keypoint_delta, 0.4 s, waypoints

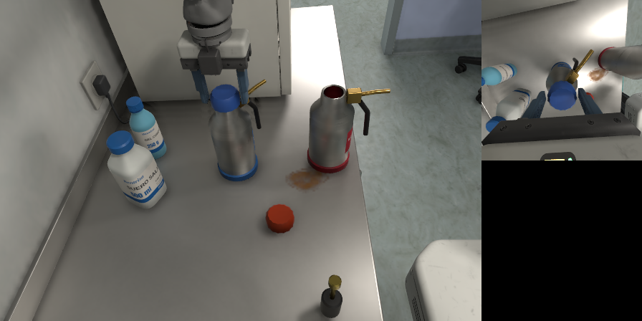R -81 419 528, 1 100 -1, 98 -1 -18, 64. Camera 622, -9 75 66, 99 12 0

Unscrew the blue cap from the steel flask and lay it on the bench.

R500500499522500498479500505
